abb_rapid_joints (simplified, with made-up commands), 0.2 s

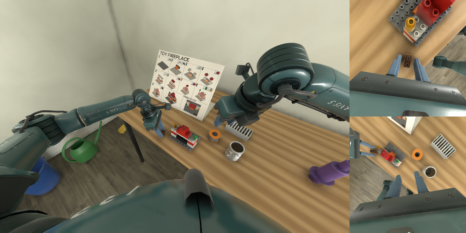R joints 83 40 -67 130 -101 100 65, 385 -107 221, 32 11 -94, 35 -94 0, 35. L joints 60 41 -72 96 -101 76 -40, 470 129 23, 0 -31 -95, -100 -1 0, 34. Torso joints 311. Base. Camera 110 11 502, 70 10 -71, 14 -99 0
T_ROB_R: MoveAbsJ [82.8,40.3,-66.7,130.0,-101.0,100.1,64.8], v10, fine, tool0;
T_ROB_R: g_MoveTo 34.5;
T_ROB_L: MoveAbsJ [59.9,40.7,-71.6,95.7,-100.9,75.8,-39.7], v10, fine, tool0;
T_ROB_L: g_MoveTo 33.6;
Set_torso [311.3];
Set_base [0.0,0.0,0.0];

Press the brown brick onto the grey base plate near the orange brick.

T_ROB_L: MoveAbsJ [59.8,40.8,-71.6,95.7,-101.0,75.7,-39.7], v10, fine, tool0;
Set_base [-0.1,-0.1,0.0];
